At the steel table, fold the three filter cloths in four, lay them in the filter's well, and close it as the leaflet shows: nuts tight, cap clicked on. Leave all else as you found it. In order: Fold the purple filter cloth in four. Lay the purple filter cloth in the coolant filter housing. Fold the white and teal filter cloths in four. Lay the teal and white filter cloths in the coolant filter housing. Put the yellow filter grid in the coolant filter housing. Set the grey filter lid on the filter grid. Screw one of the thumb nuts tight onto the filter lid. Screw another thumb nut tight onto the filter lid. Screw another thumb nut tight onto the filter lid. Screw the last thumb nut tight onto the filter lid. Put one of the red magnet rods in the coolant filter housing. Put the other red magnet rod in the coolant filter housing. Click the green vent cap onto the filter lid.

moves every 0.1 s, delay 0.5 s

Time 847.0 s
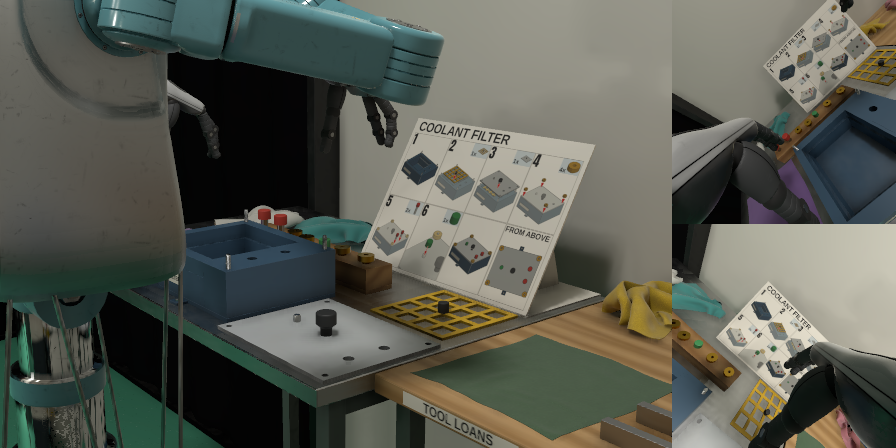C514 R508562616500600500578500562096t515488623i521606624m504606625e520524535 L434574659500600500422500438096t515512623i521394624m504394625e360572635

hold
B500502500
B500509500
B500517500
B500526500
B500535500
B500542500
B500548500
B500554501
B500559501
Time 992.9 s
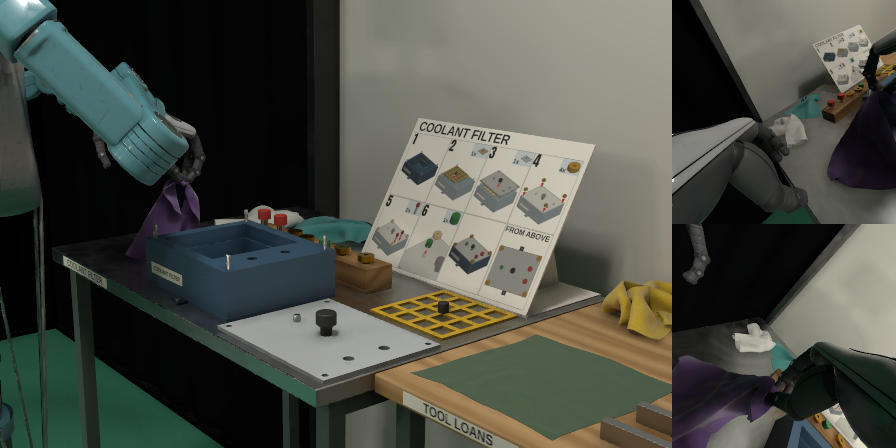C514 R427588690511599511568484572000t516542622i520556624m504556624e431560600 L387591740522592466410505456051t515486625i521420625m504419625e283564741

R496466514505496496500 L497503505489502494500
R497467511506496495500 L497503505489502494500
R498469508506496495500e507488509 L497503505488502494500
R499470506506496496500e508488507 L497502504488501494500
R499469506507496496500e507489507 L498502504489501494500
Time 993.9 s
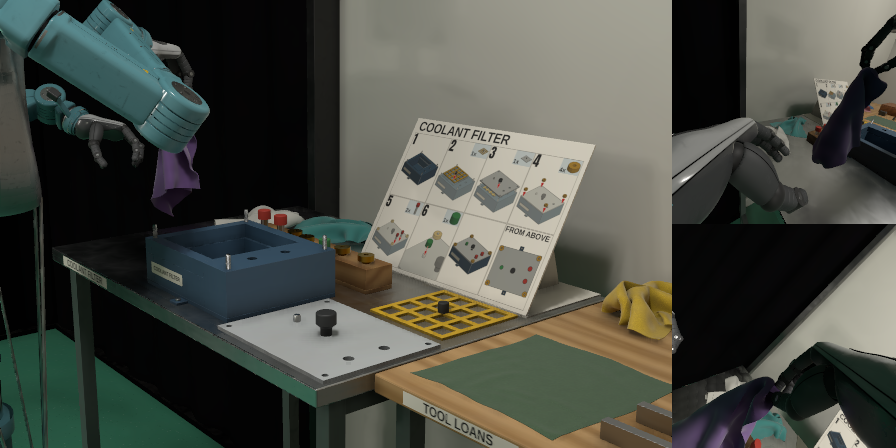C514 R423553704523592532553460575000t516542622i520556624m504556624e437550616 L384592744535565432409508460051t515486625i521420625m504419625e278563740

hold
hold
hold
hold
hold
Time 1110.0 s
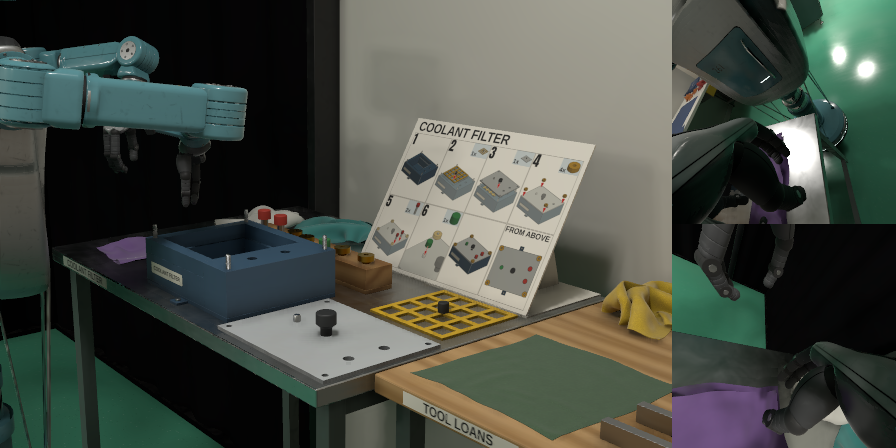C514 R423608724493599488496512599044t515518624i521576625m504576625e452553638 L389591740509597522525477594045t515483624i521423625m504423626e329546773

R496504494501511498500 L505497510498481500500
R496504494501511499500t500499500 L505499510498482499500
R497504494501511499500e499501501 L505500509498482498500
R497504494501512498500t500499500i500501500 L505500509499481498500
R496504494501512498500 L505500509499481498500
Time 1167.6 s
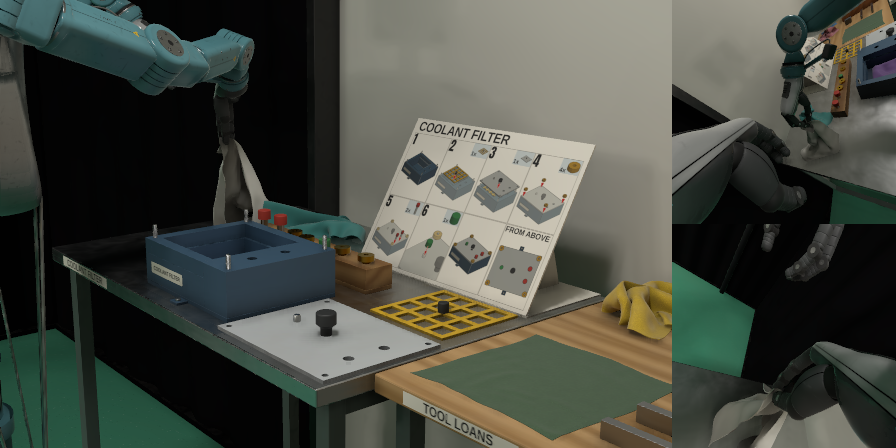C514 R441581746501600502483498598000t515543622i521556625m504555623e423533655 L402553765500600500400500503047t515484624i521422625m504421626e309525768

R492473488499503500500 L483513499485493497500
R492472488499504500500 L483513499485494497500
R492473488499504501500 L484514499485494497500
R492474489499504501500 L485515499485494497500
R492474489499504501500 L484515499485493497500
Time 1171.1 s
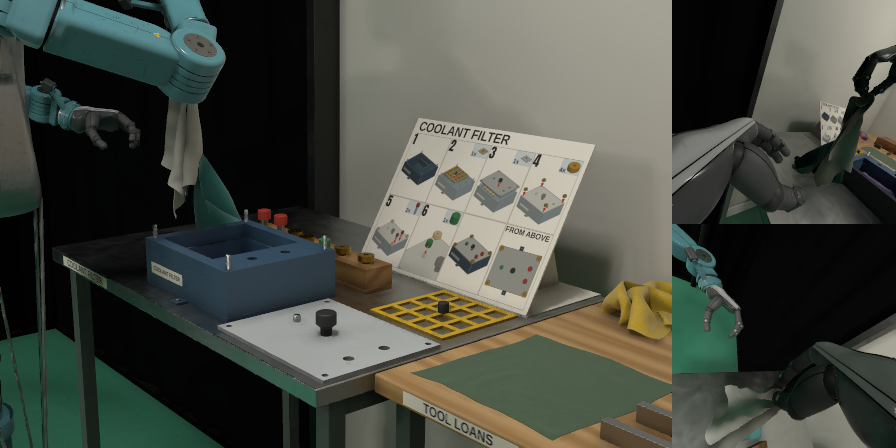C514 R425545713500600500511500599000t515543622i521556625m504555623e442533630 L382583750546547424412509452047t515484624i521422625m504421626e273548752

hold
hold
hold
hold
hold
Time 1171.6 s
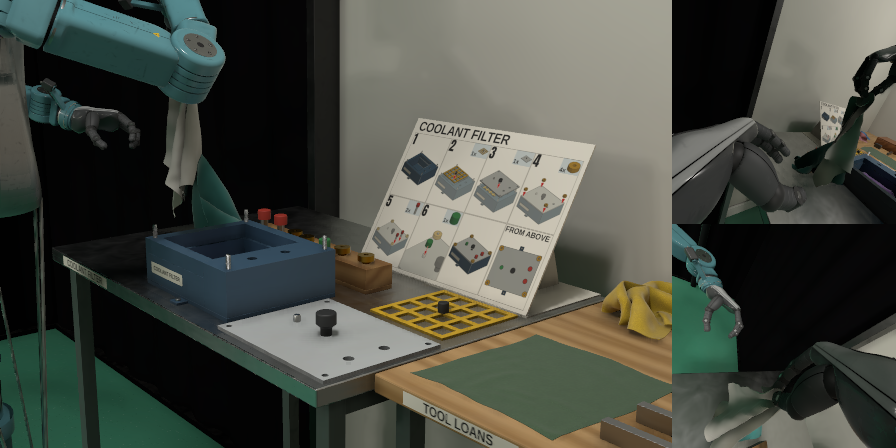C514 R425545713500600500511500599000t515543622i521556625m504555623e442533630 L382583750546547424412509452047t515484624i521422625m504421626e273548752

hold
hold
hold
hold
hold
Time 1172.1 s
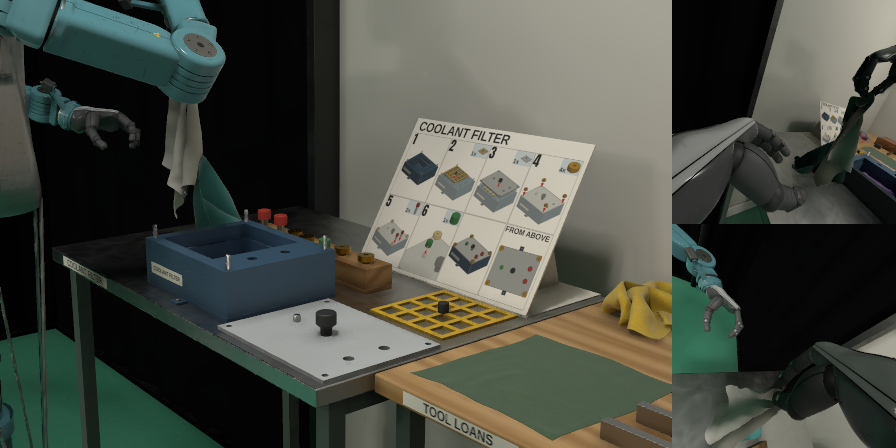C514 R425545713500600500511500599000t515543622i521556625m504555623e442533630 L382583750546547424412509452047t515484624i521422625m504421626e273548752

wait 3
L514503500501503501500t500502500i500498500m500498500
L527506501501505502500t500503500i500497500
L534507501501505502500t500504500i500496500m500497500
L533507501502505502500i500498500e538507505
L532506501502506501500t500504500i500497500m500497500e540505504
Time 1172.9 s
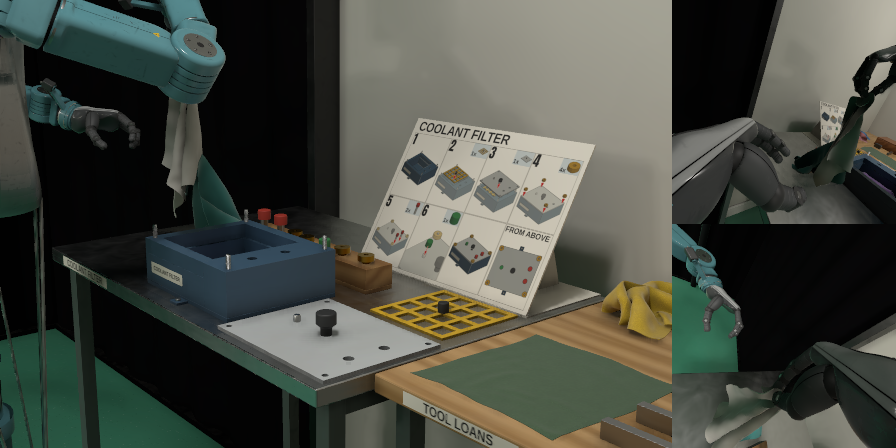C514 R425545713500600500511500599000t515543622i521556625m504555623e442533630 L382583750546547424412509452047t515484624i521422625m504421626e273548752

L532506502502505501500t501502500
L533507501502505502500t501504500i500496500m500496500
L533507501502505502500t500502500i500498500m500498500
L533507501502505502500t500504500i500496500m500496500
L532508499502505502500t500502500i500498500m500498500
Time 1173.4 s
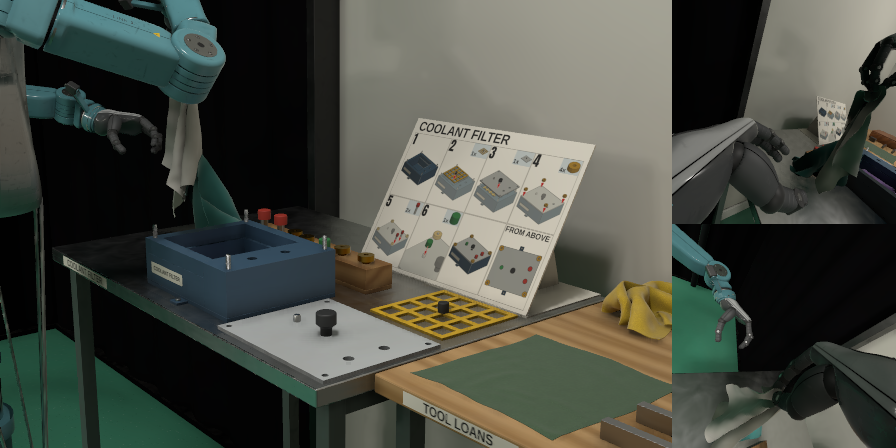C514 R425545713500600499511501599000t515543622i521556625m504555623e442533630 L393585750540548422409507459053t515487624i522419625m504419626e288553754

L531509491t500503500i500497500m500497500
L529511482501501500500
L528512478
L528512478t500502500i499499500m500499500
L528513477t500501500
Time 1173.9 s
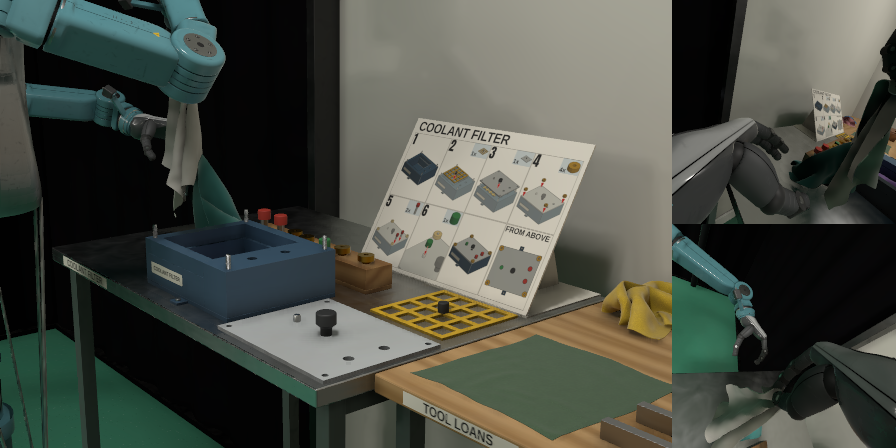C514 R425545713500600499511501599000t515543622i521556625m504555623e442533630 L412590751529552419405505470061t515491624i522415625m504415626e311554753

L528513477t500501500i500499500m500499500
L529513477t500501500i500499500m500499500
L527512479
L516507486
hold
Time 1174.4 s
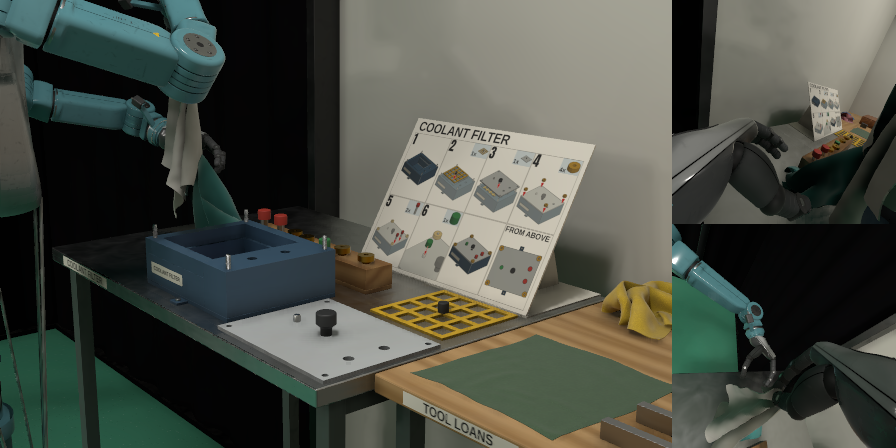C514 R425545713500600500511500599000t515543622i521556625m504555623e442533630 L427595743526553419404505473067t515494624i521412625m504412626e329555747

L500501501
hold
hold
hold
hold
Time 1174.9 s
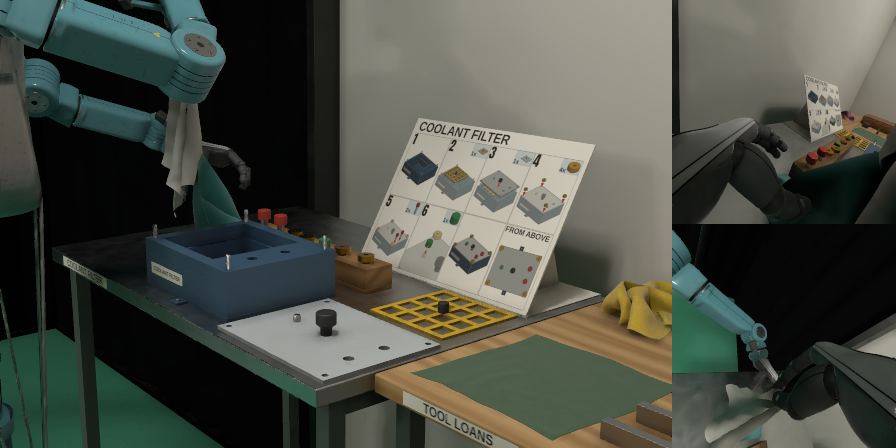C514 R425545713500600500511500599000t515543622i521556625m504555623e442533630 L441601732526553419404505473069t515495624i521411625m504411626e345553736

hold
hold
hold
hold
hold
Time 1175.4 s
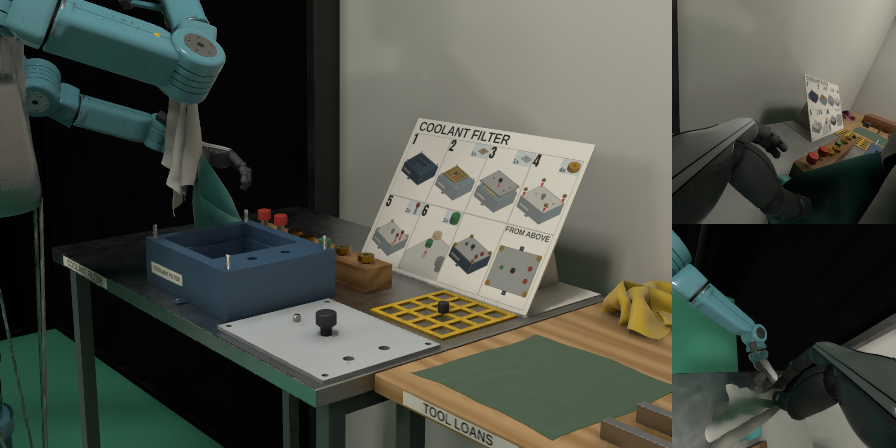C514 R425545713500600500511500599000t515543622i521556625m504555623e442533630 L441602732526553419404505473069t515495624i521411625m504411626e346553736

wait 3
L503505492
L506510485
L508512481
L508512482t500499500i500501500m500501500
L508513482
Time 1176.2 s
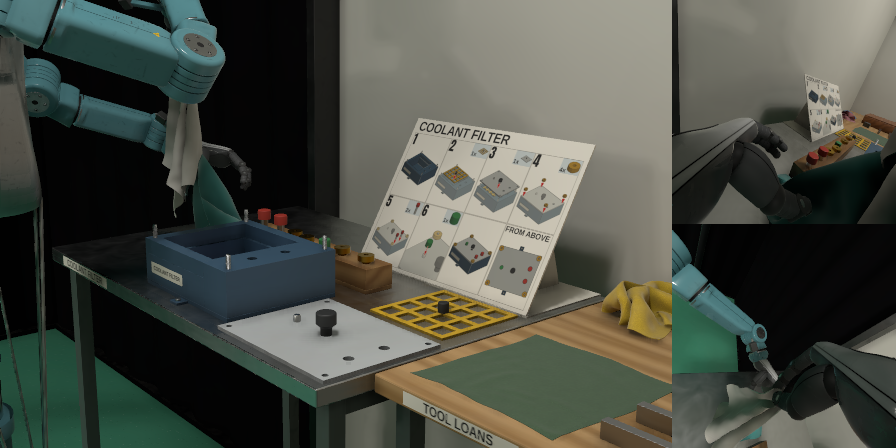C514 R425545713500600500511500599000t515543622i521556625m504555623e442533630 L441602732526553419404505472069t515495624i521411625m504411626e346553736

L506512482e523487481
L503507487e514491488
hold
L500501500
Lt500497500i500503500m500503500
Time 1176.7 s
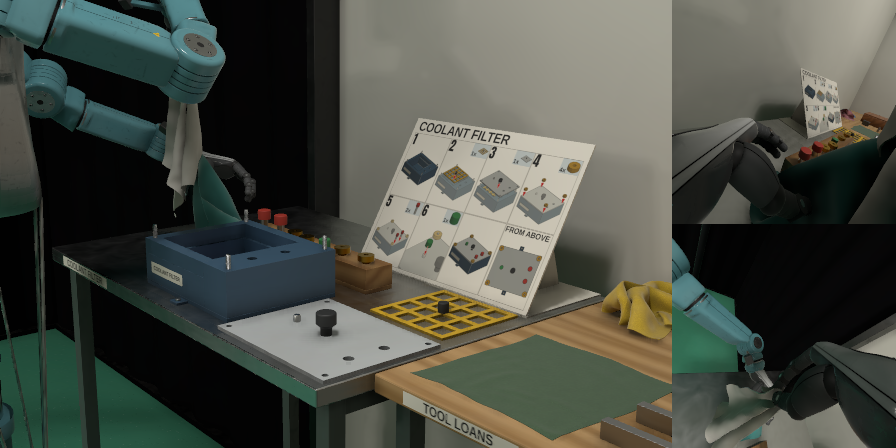C514 R425545713500600500511500599000t515543622i521556625m504555623e442533630 L444606725526553419404505473069t515495624i521411625m504411626e350553731

Lt500496500i500502500m500501500
Lt500491500i500506500m500503499
Lt500498500i500501500m500501500
Lt500494500i500505500m500503500
Lt500499500i500502500
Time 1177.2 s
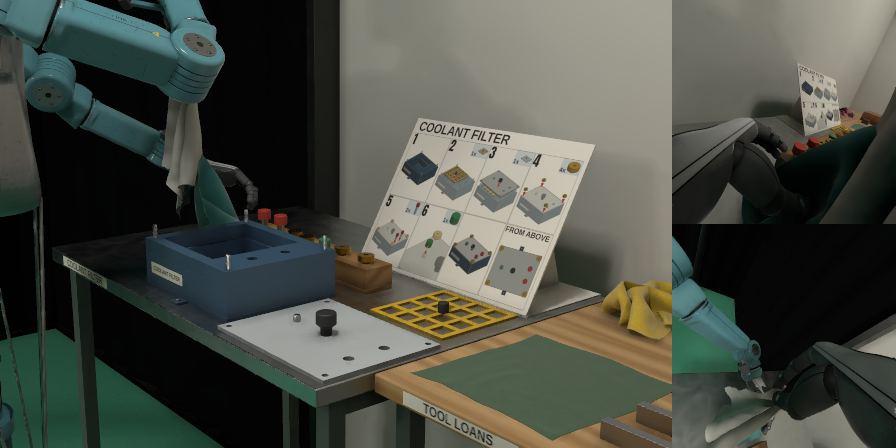C514 R424545713500600499511501599000t515543622i521556625m504555623e442533630 L445609720526553419404505472068t515495624i521412625m504412626e356549726

Lt500497500i500504500m500505500
Lt500497500m500502500
Lt500490499i500507499m500503499
Lt500499500i500501500m500501500
Lt500499500i500502500m500503500
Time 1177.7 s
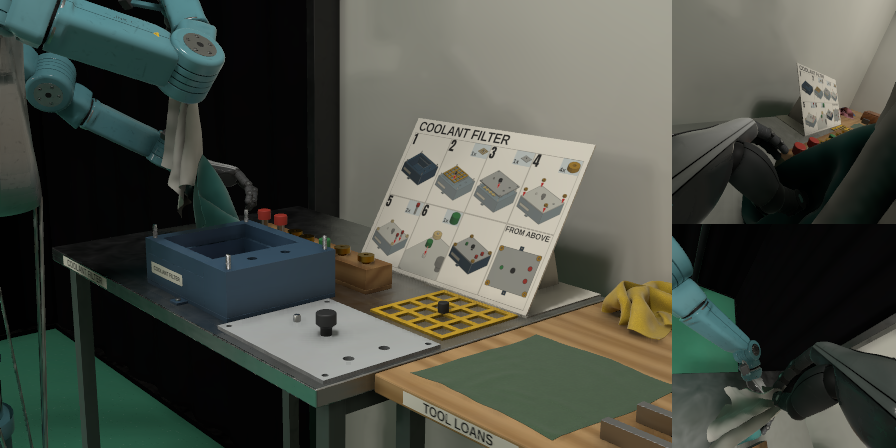C514 R425545713500600500511500599000t515543622i521556625m504555623e442533630 L445609720526553419404505472056t515488624i521417625m504415625e356549726

Lt500501501i500501501m500504501
Lt500501500i501500500m500501500
Lt500495500i500503500m500501500
Lt500498500m500503500
Lt500496500i500505500m500505500
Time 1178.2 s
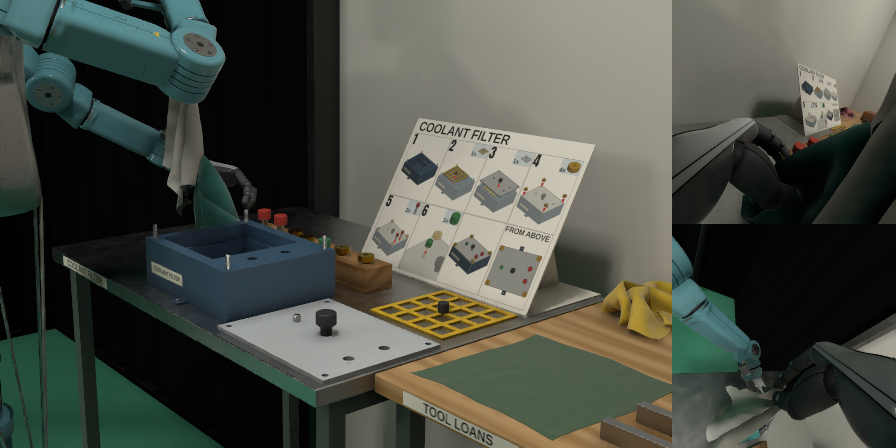C514 R425545713500600500511500599000t515543622i521556625m504555623e442533630 L445609720526553419404505472045t515481624i521423625m504419625e356549726

Lt500497500i500504500m500505500
Lt500499500i500501500m500501500
Lt500492499i500504499m500502499
Lt500499500i500501500m500501500
Lt500494499i500504499m500503499
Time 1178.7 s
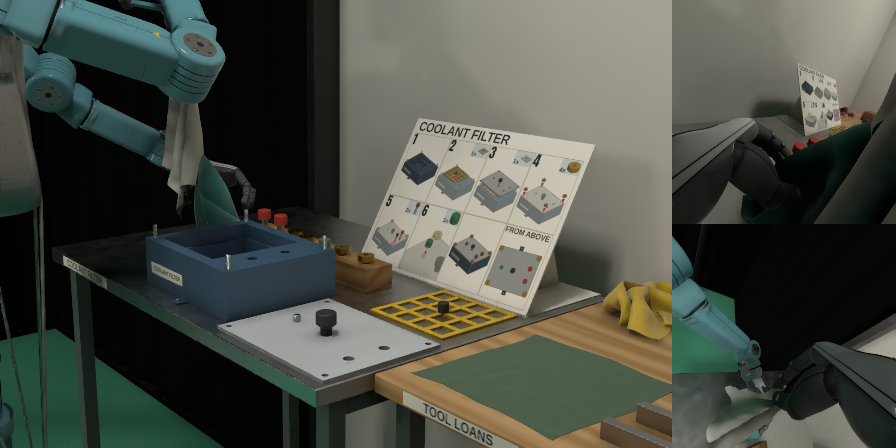C514 R425545713500600500511500599000t515543622i521556625m504555623e442533630 L445609720526553419404505472041t515480624i521425625m504423625e356549726

Lt500501500i500500501m500501500
Lt500498500i500503500m500504500
Lm500504501
hold
Lt500496500i500503500m500500499
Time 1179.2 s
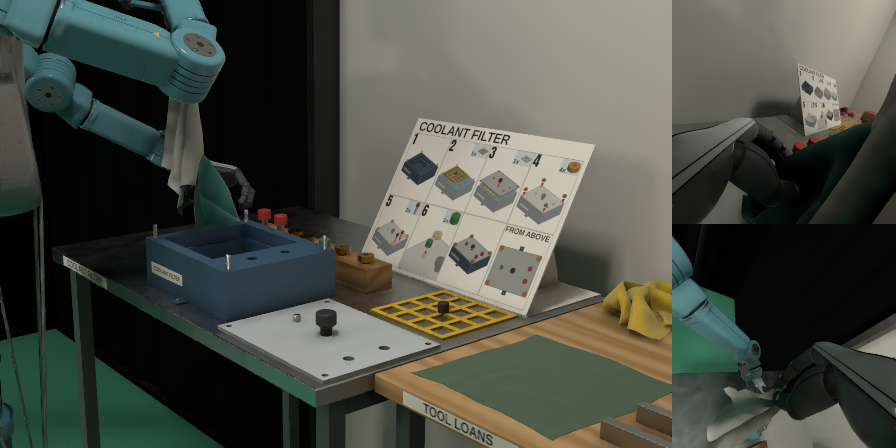C514 R425545713500600500511500599000t515543622i521556625m504555623e442533630 L445609720526553419404505472032t515475624i521430625m504427625e356549726

Lt500500501i500501501m500502500
Lt500497500i500504500m500505500
Lt500497500m500504500
Lt500499500i500502500m500499500
Lt500494498i500504499m500500499
Lt499499500i500501500m500502500
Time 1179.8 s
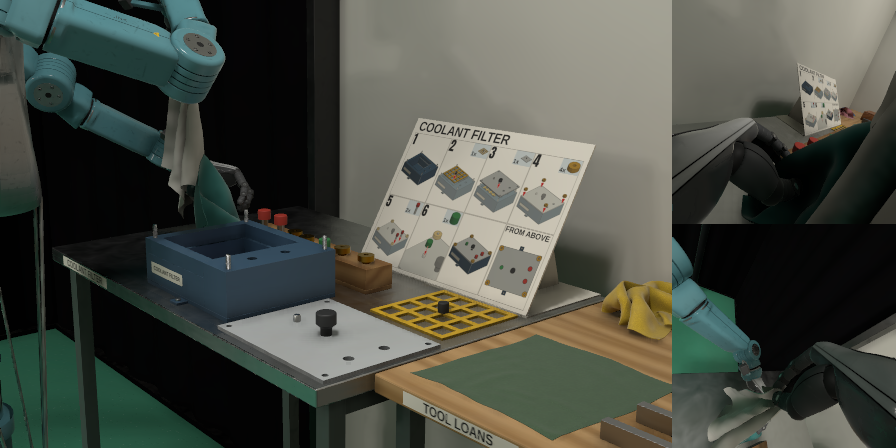C514 R425545713500600500511500599000t515543622i521556625m504555623e442533630 L445609720526553419404505472025t516473624i521433625m504432625e356549726

Lt500496499i500503499m500502500
Lt501492498i500505498m500503499
Lt501485495i500510497m500505498
Lt501487496
hold
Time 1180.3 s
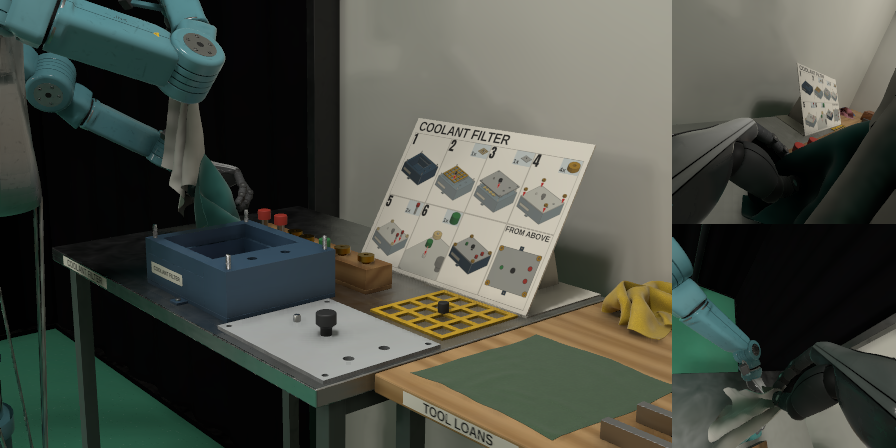C514 R425545713500600500511500599000t515543622i521556625m504555623e442533630 L445609720526553419404505472017t516469624i521438625m504434625e356549726

Li499504499m500502500
Lt501494498i499505499m500502500
hold
Lt501493498i500506498m500502500
Lt501492498i500507498m500502500
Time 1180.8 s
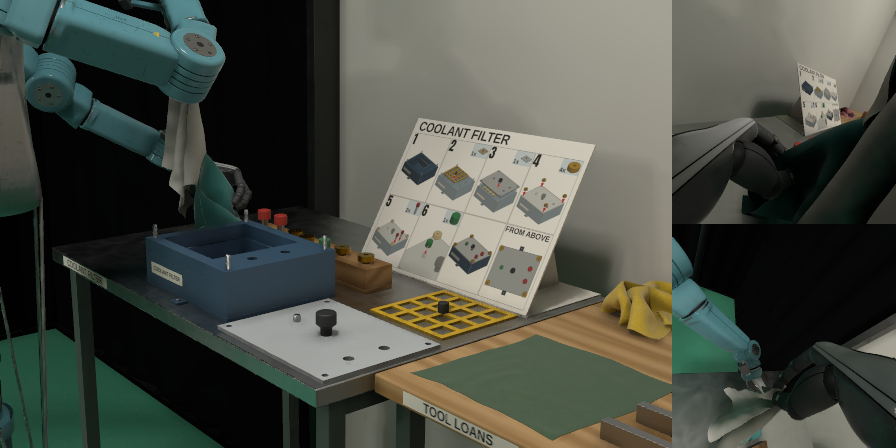C514 R425545713500600500511500599000t515543622i521556625m504555623e442533630 L445609720526553419404505472001t516459621i521444623m504440623e356549726

hold
Lt501491497m500502500
Li499508497m500502500
Lt501490497i499509497
hold
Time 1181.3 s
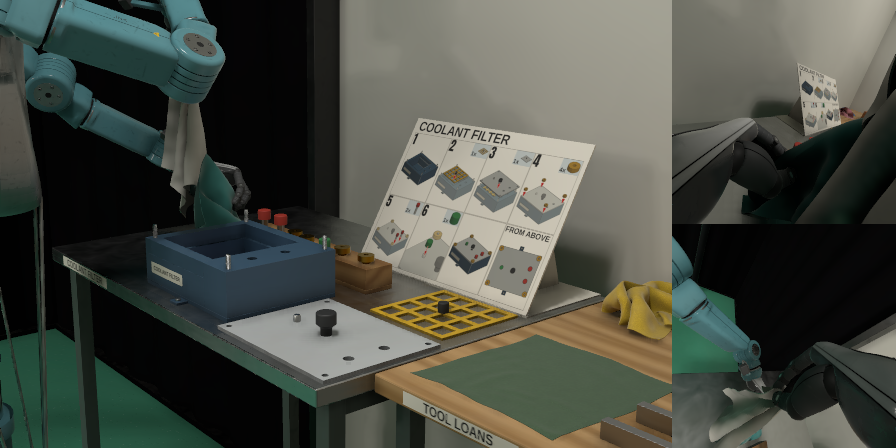C514 R425545713500600500511500599000t515543622i521556625m504555623e442533630 L445609720526553419404505472000t516458621i521444624m504443623e356549726

Lt501490496m500502499
Lt501489496i499510497
hold
Lm500502500
Li500511496
Lm500502500
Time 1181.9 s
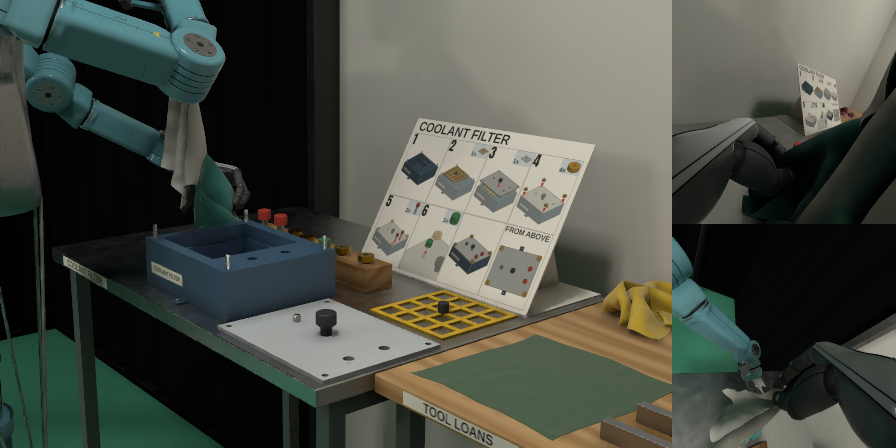C514 R425545713500600500511500599000t515543622i521556625m504555623e442533630 L445609720526553419404505472000t516458622i521444625m504445623e356549726

Lt502488495m500502499
hold
hold
hold
hold
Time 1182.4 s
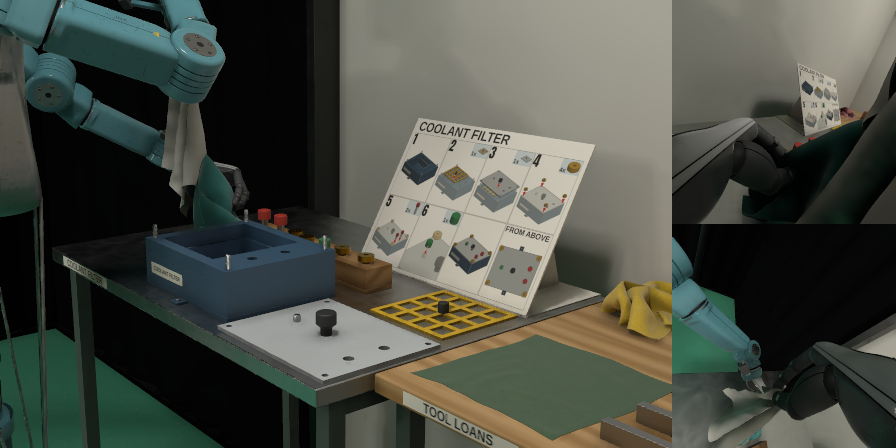C514 R425545713500600500511500599000t515543622i521556625m504555623e442533630 L445609720526553419404505472000t515458623i520445625m504446624e356549726

hold
hold
hold
hold
hold
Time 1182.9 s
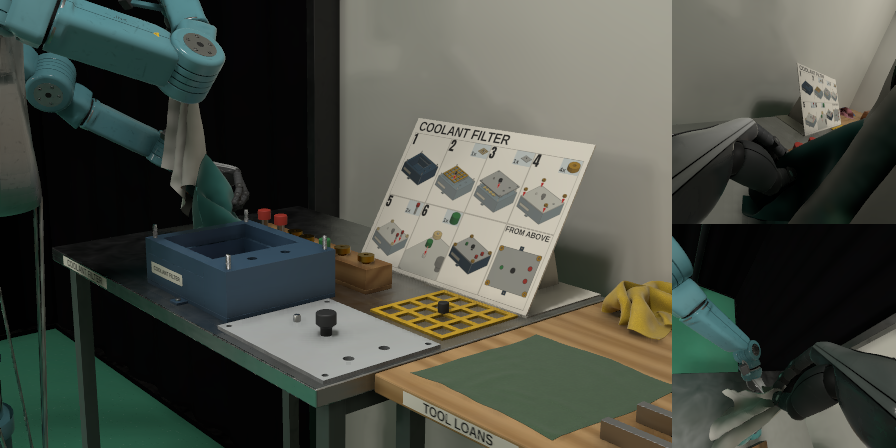C514 R425545713500600500511500599000t515543622i521556625m504555623e442533630 L445609720526553419404505472000t515458623i521445625m504447623e356549726

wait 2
R499499499 L500500506501497500500e481516510
R498498497 L498499507502494499500e461530518
R498498496 L494498504503494499500
R498498495 L493496504503493499500
R498498494 L492496506504490498500
R497497493 L491496507505489498500
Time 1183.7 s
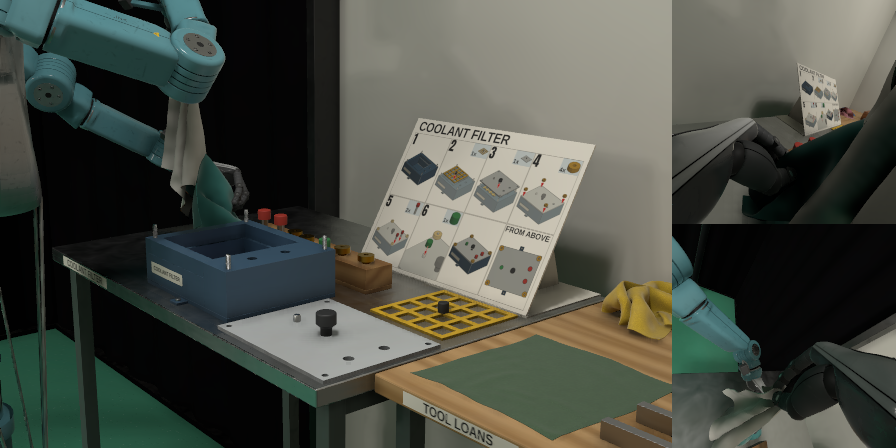C514 R425545713500600500511500599000t515543622i521556625m504555623e442533630 L445609720526553419404505472000t515458623i521445625m504447623e356549726

R496496493 L493496508505492498500e478506509
R497496492 L496497509504495499500e488502506
R498497492 L497499510504496499500
R498497492 L497500510505496500500
R496496493 L496499510505496500500
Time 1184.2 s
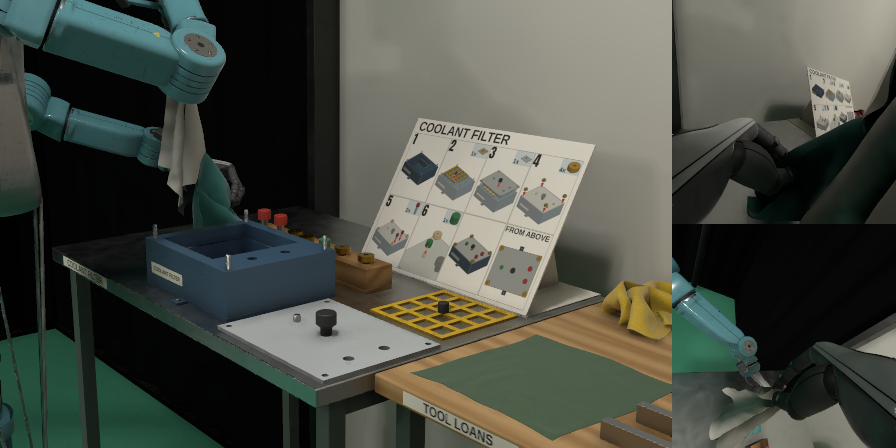C514 R424544710500600500511500599000t515543622i521556625m504555623e442533628 L443608724537558427409508460000t515458623i521445625m504447623e338561734

R496496493m501498500 L496498510505496499500
R497496492 L497499510505497499500
R497496492 L497499510505497500500
R497496493 L496499510505496500500
R497497494 L496499509504496500500e495496507
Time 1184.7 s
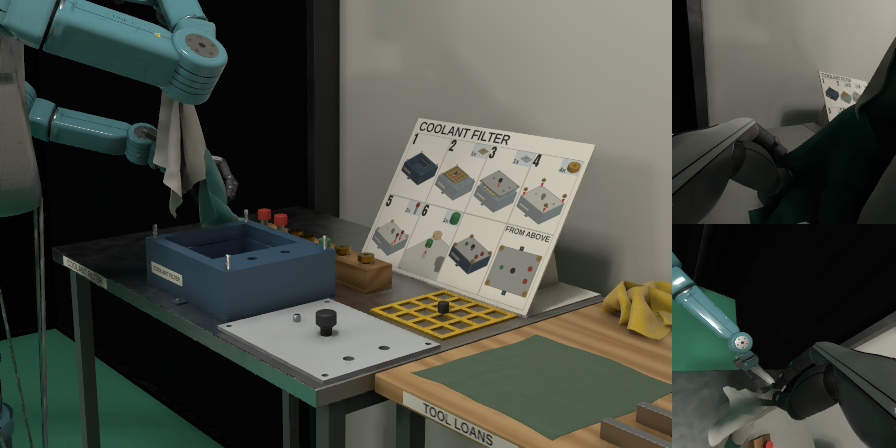C514 R422542706500600500511500599000t515543622i521556625m504555623e443533626 L441608729545563437414514452000t515458623i521445625m504447623e330562739

R498498496 L498500505502498500500
hold
hold
hold
hold
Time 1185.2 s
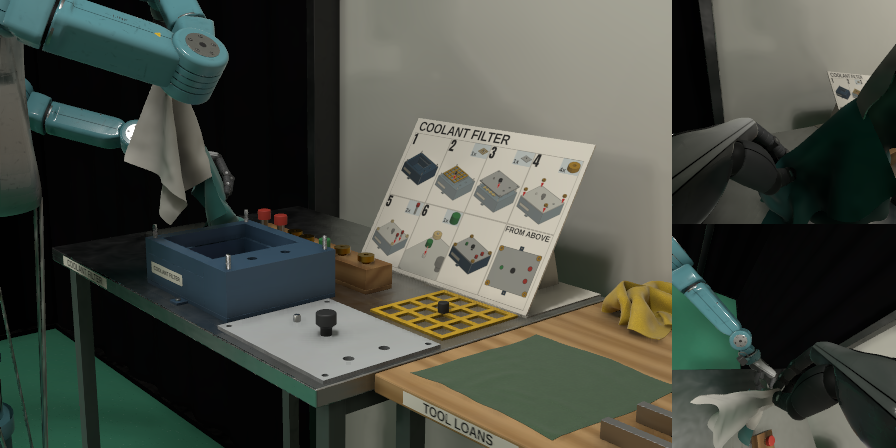C514 R420540702500600500511500599000t515543622i521556625m505555624e444533625 L439607735550568447417519447000t515458623i521445625m504447623e326559744

hold
hold
Rt502509497
hold
Rm500499499
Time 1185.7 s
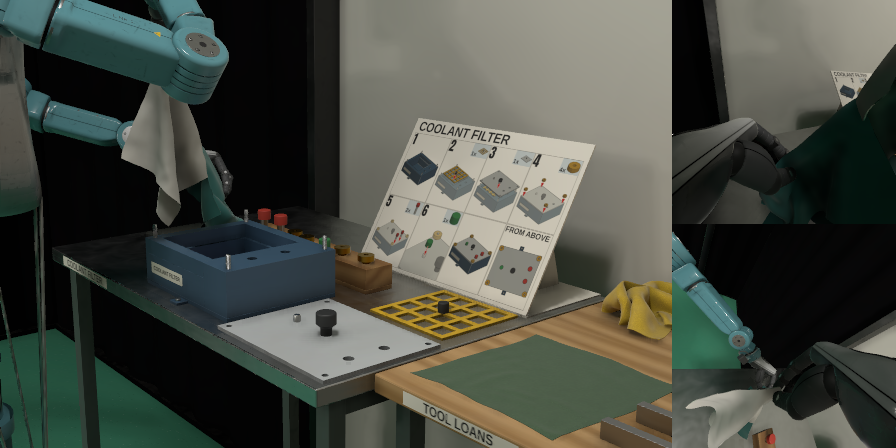C514 R420540701500600500511500599000t515543622i521556625m505553624e444533624 L438607736551569449418520446000t515458623i521445625m504447623e325558745

Rt502509497
Ri499489496
hold
hold
Rm500498500
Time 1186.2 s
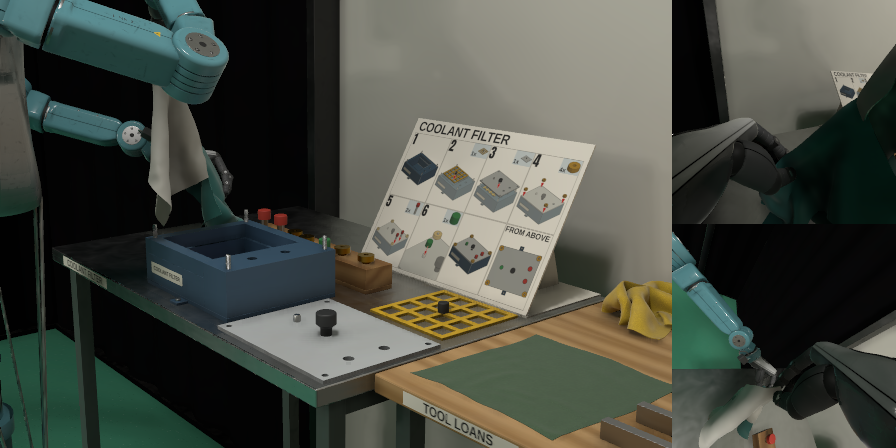C514 R420540701500600500511500599000t515544622i521556625m505553624e444533624 L438607736551569449418520446000t515458623i521445625m504447623e325558745

hold
hold
Rt503509496i499488496
hold
Rt503510496
